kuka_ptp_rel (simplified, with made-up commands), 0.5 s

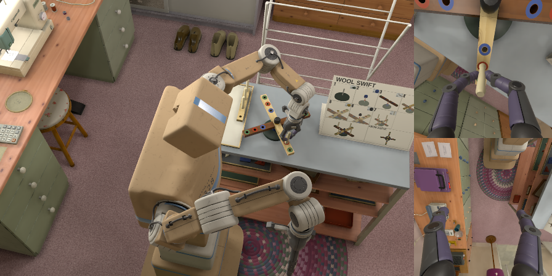R joints 155 5 -144 72 -85 71 36, 390 -243 554, 3 0 -100, 0 100 0, 126, tips 0 -74 146, 0 74 147. L joints 78 58 -101 89 -68 -4 -19, 358 423 105, -2 -3 -100, 76 65 -3, 6, tips 0 10 145, 0 -13 145. Torso joints 613. Base. Camera 246 -703 1793, -12 52 -84, 97 23 0

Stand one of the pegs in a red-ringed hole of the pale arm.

R: PTP_REL {A1 0.07, A2 0.14, A3 0.14, A4 0.15, A5 -0.05, A6 -0.12, A7 0.06}
L: PTP_REL {A1 0.74, A2 0.89, A3 0.47, A4 0.90, A5 -0.83, A6 0.72, A7 0.00}
L: GRIP(0.0)
